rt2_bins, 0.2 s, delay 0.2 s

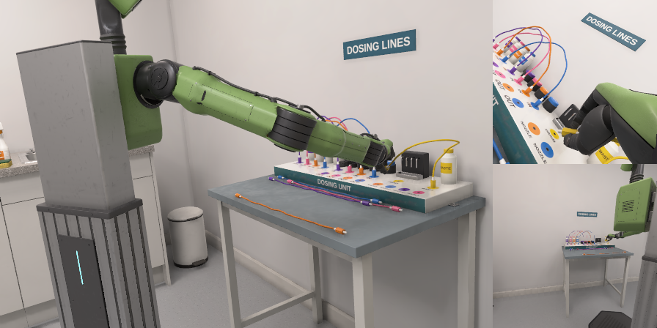R 518 -596 920, 62 -14 -77, 78 9 61, 2, tips 17 34 124, 16 58 125, 6 45 63, -10 43 56. Base. Camera -778 -853 1220, 85 49 -19, 48 -87 -9

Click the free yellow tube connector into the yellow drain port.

0 148 127 128 93 141 102 255 128 128 128 128 128 128 128 128 128 128 128 128 128 128 128
